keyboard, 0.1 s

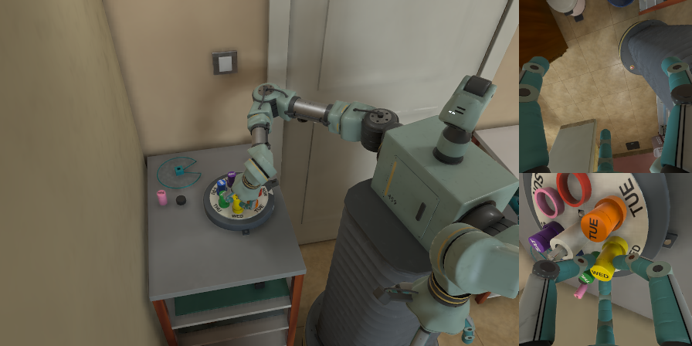R -67 1017 896, -31 90 31, -27 23 -93, 26, tips 0 -23 145, 17 10 145, -19 10 145. L 284 710 314, 0 100 0, -41 0 91, 142, tips 0 82 147, 71 -41 147, -71 -41 147. Base. Camera 1930, 0 71 71, 100 0 0

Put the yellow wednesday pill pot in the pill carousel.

R> x15
